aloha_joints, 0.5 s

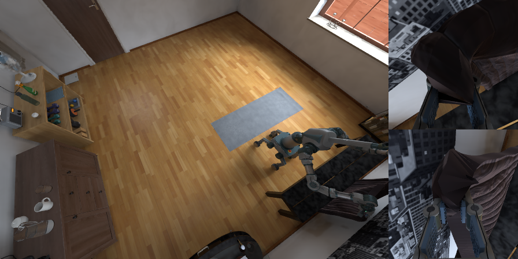R joints 124 41 -44 83 58 -101 112, 747 -318 911, 66 0 -75, -75 -9 -66, 14. L joints 99 32 -11 98 -140 98 155, 748 325 886, 83 -12 -55, -43 -76 -49, 9. Torso joints 11. Base. Camera -118 -1412 2246, -37 17 -91, 49 87 -3
[1.726, 0.562, -0.199, 1.707, -2.439, 1.703, 2.703, 0.10, 2.160, 0.709, -0.769, 1.457, 1.009, -1.757, 1.962, 0.15, 0.011, 0.000, 0.000, 0.000]

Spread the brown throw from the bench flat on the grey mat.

[1.720, 0.564, -0.198, 1.717, -2.445, 1.697, 2.707, 0.06, 2.157, 0.713, -0.767, 1.467, 1.006, -1.753, 1.965, 0.09, 0.012, 0.000, 0.000, 0.000]
